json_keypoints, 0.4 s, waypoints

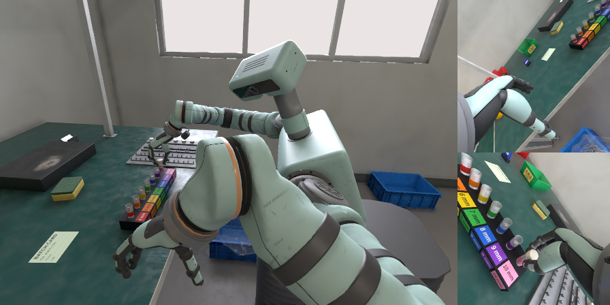R 611 -74 68, -1 0 -100, 93 37 -1, 11, tips 13 27 104, 21 51 106, 5 50 105. L 355 434 194, 0 0 -100, -100 0 0, 81, tips 13 10 103, 18 -89 104, 3 -90 105. Base. Camera 224 648 494, 17 -88 -44, -98 -19 1
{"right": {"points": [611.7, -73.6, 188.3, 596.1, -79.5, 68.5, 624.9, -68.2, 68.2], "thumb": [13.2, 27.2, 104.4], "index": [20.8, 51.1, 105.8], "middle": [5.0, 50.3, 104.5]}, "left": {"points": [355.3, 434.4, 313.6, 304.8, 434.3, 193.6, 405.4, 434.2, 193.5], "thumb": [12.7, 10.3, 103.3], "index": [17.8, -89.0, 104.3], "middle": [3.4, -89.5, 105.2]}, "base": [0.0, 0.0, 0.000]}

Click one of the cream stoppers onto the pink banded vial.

{"right": {"points": [611.3, -72.9, 195.7, 593.3, -80.4, 75.8, 627.8, -67.0, 75.5], "thumb": [13.1, 24.6, 104.7], "index": [21.0, 53.5, 105.9], "middle": [4.9, 54.5, 104.7]}, "left": {"points": [355.5, 434.4, 313.5, 305.0, 434.2, 193.6, 405.6, 434.2, 193.4]}}
